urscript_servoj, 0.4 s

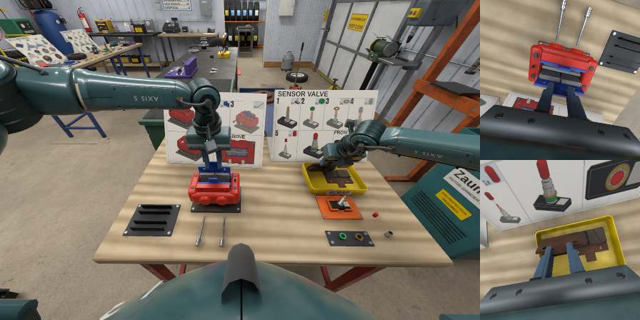R joints 95 59 -111 100 -113 54 -129, 555 -319 994, 47 -2 -88, -1 -100 2, 26. L joints 106 25 -108 94 -77 78 65, 473 83 1062, 1 0 -100, 0 100 0, 25. Torso joints 479. Base. Camera 112 1 1412, 74 0 -68, 1 -100 0
servoj([1.6660, 1.0302, -1.9387, 1.7416, -1.9722, 0.9502, -2.2517]) # right
rq_move(196) # right
servoj([1.8424, 0.4337, -1.8795, 1.6363, -1.3459, 1.3673, 1.1424]) # left
rq_move(196) # left
set_torso([0.479])
set_base([0.000, 0.000, 0.0000])

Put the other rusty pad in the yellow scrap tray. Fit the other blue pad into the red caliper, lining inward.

servoj([1.6588, 1.0231, -1.9419, 1.7232, -1.8911, 0.9838, -2.3024]) # right
rq_move(208) # right
servoj([1.8157, 0.4266, -1.8884, 1.6210, -1.3577, 1.3532, 1.1265]) # left
rq_move(255) # left
set_base([0.000, 0.000, 0.0001])
